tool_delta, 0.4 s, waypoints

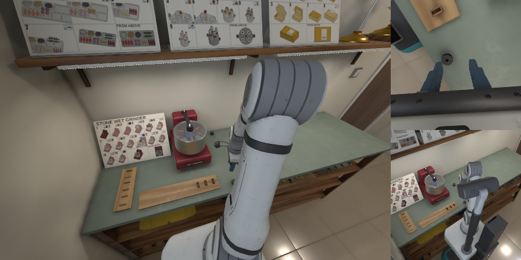R 191 600 442, 2 100 0, 8 0 100, 44. Base. Camera 731, 0 63 78, 100 0 0

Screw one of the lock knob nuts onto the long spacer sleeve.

R465472566500502483500 B500500500
